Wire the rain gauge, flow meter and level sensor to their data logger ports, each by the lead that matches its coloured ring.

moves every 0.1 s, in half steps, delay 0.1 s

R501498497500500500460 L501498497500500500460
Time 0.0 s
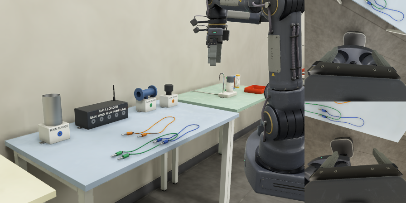C513 R576534607500600500537500593110e648483578 L562527525500600500537500593110e589479452

R499506505502500503460 L498502492501500502460
R495520515504500507460 L492506486501500502460
R488540532505500513500 L476514470502500503460
R480560549508500521460 L456524452502500508460
R474576563512500528460 L438534432504500511460
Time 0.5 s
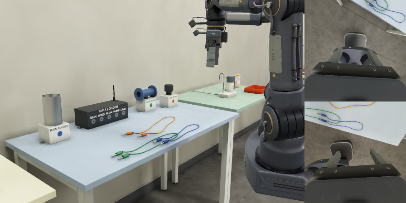C513 R574540612493600502537500593087e649483578 L558530521498600501537500593072e589479450

R473582569513500530460 L428542419505500513465
R474580568513500530460 L424546412506500515500
R474578563512500528500 L421546411506500515500
R478566554510500525500 L422544413505500513500
R481556548509500520500 L421546414504500514500
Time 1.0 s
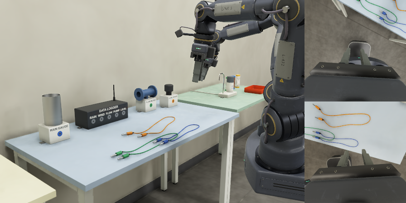C513 R566561629469594512536500593034e647483580 L538541500486599506537499593030e590482433

R485546541508500518500 L421548411505500516500
R488536532506502515500 L421546411506500515500
R492526523504502511500 L421544412506500515500
R495518515504500507500 L420546412505500516500
R498510508 L420546413505498516500
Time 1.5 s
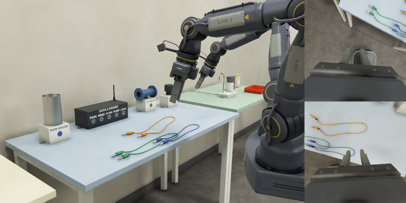C513 R563571639457589517537500593030e643485584 L517554477474596511537500593030e594484425

R501502502501500502500 L420546413506498515500
L423544415506500515500
R502498499 L429542421505500513500
L435536431503500512500
L442530439503500512500
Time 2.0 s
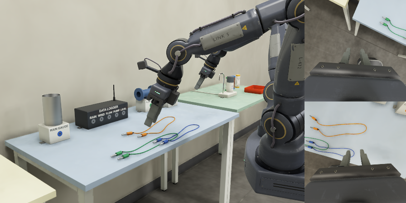C513 R562572639456588517537500593030e643485585 L495567454462591515537500593030e589482433

L452524449503500510500
L465520460502500508500e465500532
L474514471501500506500
L481508479
L489506485501500502500
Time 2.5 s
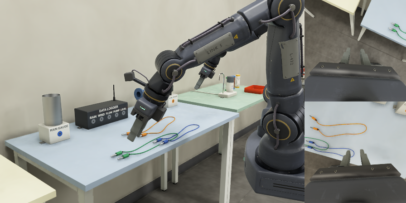C513 R562572639456588517537500593030e643485585 L486572445457589517537500593030e581482439

hold
hold
hold
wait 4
R503498498 L504496500
hold
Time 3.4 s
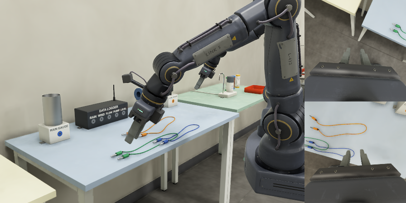C513 R562572639456588517537500593030e643485585 L485572444456588517537500593030e580482440

hold
hold
B501500499
R502498499 B508498494
B519495484
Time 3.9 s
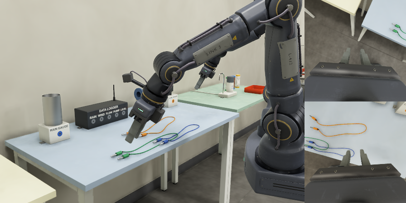C513 R563572640456588518537500593030e643485586 L485572445456588518537500593030e579482441

B533491472
B544487463
B553484455
B558482451
B562481446
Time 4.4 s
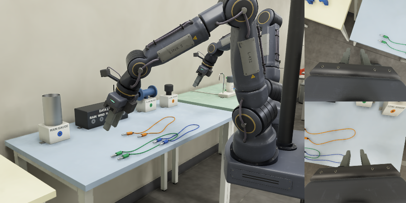C513 R564572664459588524550500587030e636485599 L460572482459588524550500587030e552482465

B561482448
B558482450
B552484456
B543487463
B533491472
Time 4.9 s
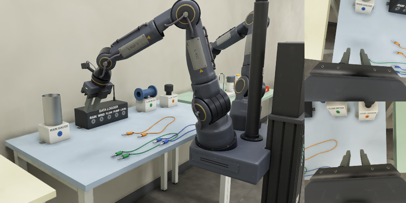C513 R570572691464588529563500578030e631485614 L438572528464588529563500578030e529482493

B520495482
hold
hold
hold
hold
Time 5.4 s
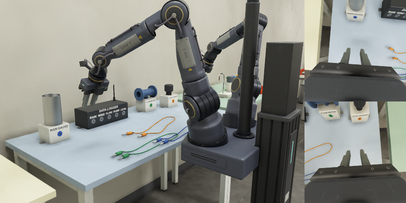C513 R573572697465588531566500575030e630485619 L434572540465588531566500575030e521482504

hold
hold
hold
L521504502500490500500
L543510508500480500500
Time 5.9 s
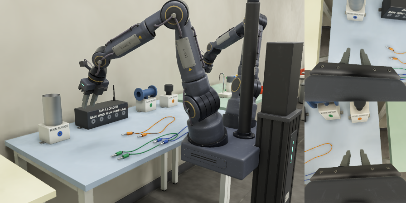C513 R572572698465588531566500575030e630485620 L434572540465588531566500575030e521482505

L559514511500472500500
L563514512500468500500
L565516513500468500500
L565518513500468500500
L568518513500464500500
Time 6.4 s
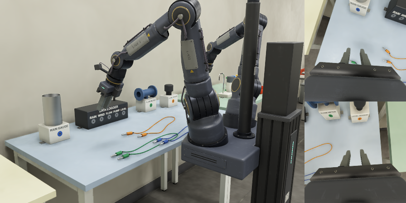C513 R573572698465588531566500575030e630485620 L450576544458588521545500589030e528482495

L568516513500464500500
L572518514500462500500
L587524521502454501500
L597532527502446501500
L601540536500442500500
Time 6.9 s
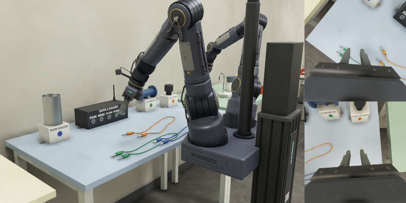C513 R572572698465588531566500575030e630485620 L470582549453588505510500599030e528483491

L602546544501438498500e535476650
L598552551501436498500
L591556556501436498500
L584556558501438498500
R500498497 L578556556503440500500
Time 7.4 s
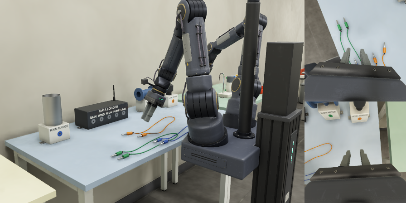C513 R573572698465588531566500575030e630485620 L497597563458588476451501587030e541481536

L568552550504450498500
L557548541503458497500
L539546528503470497500
L523544517501482498500
L509534508503492500500
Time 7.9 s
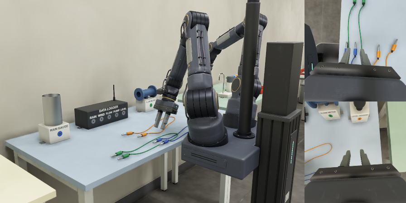C513 R573572698465588531566500575030e630485620 L509608572468588465426500567030e546489555

L503522503
L501510498
hold
hold
L500500497500500500500
hold
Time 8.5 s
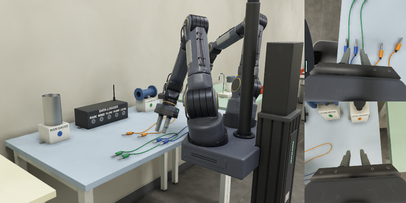C513 R573572698465588531566500575030e630485620 L510612573469588465425500566030e547492561

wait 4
L498498499
hold
hold
L500500497
L500502497
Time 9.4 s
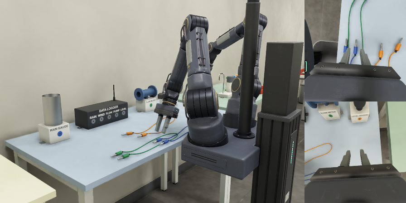C513 R573572698465588531566500575030e630485620 L510613573469588465425500566030e547492561

L500506497
L500510500
L500512500
L500512500
L500512500
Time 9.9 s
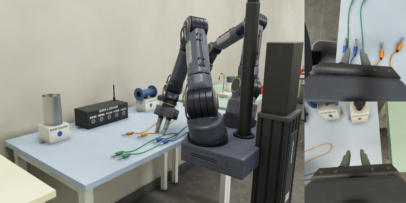C513 R573572698465588531566500575030e630485620 L510615573469588464425500566030e547494563

L500510500
L500510500
L500510500
L500512500
L500512500
